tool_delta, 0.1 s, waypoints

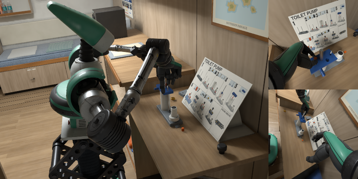R 90 427 919, 0 100 0, 46 0 89, 68, tips 15 5 124, 24 88 125, 7 88 125, -10 40 66, -21 39 59. L 117 582 1294, 4 90 -44, -99 -1 -12, 2, tips 16 -34 124, 16 -57 126, 7 -45 62, -10 -43 56, -22 -42 51. Base. Camera 1550, -4 42 91, 100 10 0

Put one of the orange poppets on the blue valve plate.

R500500500500500500501t500500500i500500500m500500500r500500501l500500500 L500500500500500500498t500499500i500501500m500500500r500501500l501501501
